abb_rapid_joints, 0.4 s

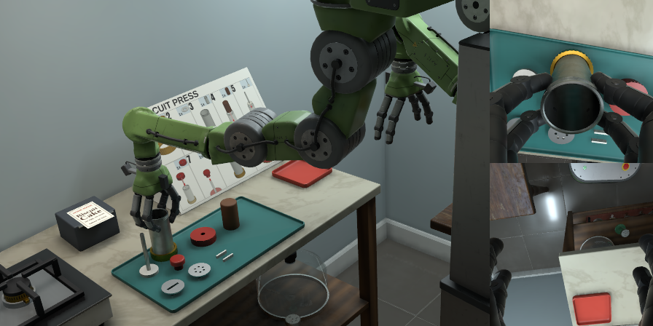R joints 4 -62 88 92 106 164 12, 321 -217 220, 0 0 -100, 0 100 0, 126, tips 18 -74 147, 18 74 147, -18 74 147, -18 -74 147. L joints 17 18 47 26 144 111 -129, 585 355 101, 2 1 -100, 25 -97 0, 34, tips 21 25 145, 18 -26 145, -18 -22 144, -18 23 145. Torso joints 848. Base. Camera -708 995 947, 73 -51 -45, -61 -78 -10
T_ROB_R: MoveAbsJ [4.3,-62.4,88.3,92.0,106.0,163.7,11.7], vmax, fine, tool0;
T_ROB_R: g_MoveTo 126.1;
T_ROB_R: Set_thumb [18.4,-73.8,146.7];
T_ROB_R: Set_index [18.4,73.7,146.7];
T_ROB_R: Set_middle [-18.4,73.7,146.7];
T_ROB_R: Set_ring [-18.4,-73.6,146.7];
T_ROB_L: MoveAbsJ [17.4,18.3,47.3,26.1,144.3,110.5,-128.8], vmax, fine, tool0;
T_ROB_L: g_MoveTo 34.5;
T_ROB_L: Set_thumb [20.6,24.9,144.9];
T_ROB_L: Set_index [18.4,-25.6,145.0];
T_ROB_L: Set_middle [-18.4,-22.1,144.4];
T_ROB_L: Set_ring [-18.4,23.5,144.6];
Set_torso [847.6];
Set_base [0.0,0.0,0.0];

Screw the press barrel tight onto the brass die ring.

T_ROB_R: MoveAbsJ [4.4,-62.8,88.5,92.4,106.0,163.7,11.6], vmax, fine, tool0;
T_ROB_L: MoveAbsJ [17.3,16.7,49.7,26.0,142.9,113.3,-130.9], vmax, fine, tool0;
T_ROB_L: g_MoveTo 36.1;
T_ROB_L: Set_thumb [20.6,26.1,144.9];
T_ROB_L: Set_index [18.4,-26.8,145.3];
T_ROB_L: Set_middle [-18.4,-23.4,144.8];
T_ROB_L: Set_ring [-18.4,24.5,144.7];
Set_base [-0.2,0.1,0.0];
